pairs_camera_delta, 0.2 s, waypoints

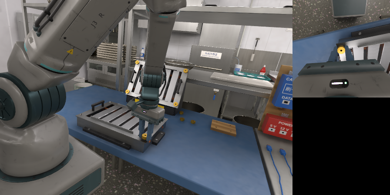R -4 143 618, -10 94 33, -82 -26 50, 23. Base. Camera 1221, 11 -94 -32

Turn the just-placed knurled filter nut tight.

position x=-1 y=+0 z=+0 rotation rx=-1.2 ry=+10.8 rz=+3.7 grip=-23 | base forward=+0 left=+0 turn_left=+0.0
